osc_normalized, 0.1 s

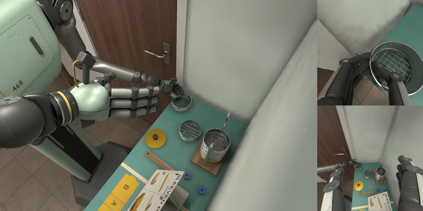R 471 1 648, 35 82 -45, 93 -33 12, 126, tips 0 -75 145, 23 74 147, 0 74 147, -23 74 147. L 457 497 35, 64 34 -68, 38 -92 -10, 1, tips 0 11 146, 23 -7 147, 0 -8 147, -23 -5 147. Base. Camera 657 -249 988, -25 53 -81, 94 35 -6

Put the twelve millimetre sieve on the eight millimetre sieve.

[0.000, 0.000, 0.000, 0.000, 0.000, 0.000, -1.00, 0.000, 0.000, 0.000, 0.000, 0.000, 0.000, 0.000, 0.000, 0.000, 0.000, 0.000, 0.000, 0.001, -0.002, 0.088, 0.000, 0.000, 0.000, 1.00, 0.000, -0.046, -0.030, 0.000, 0.021, -0.012, 0.000, 0.025, -0.011, 0.000, 0.024, -0.013, 0.000, 0.000, 0.000]
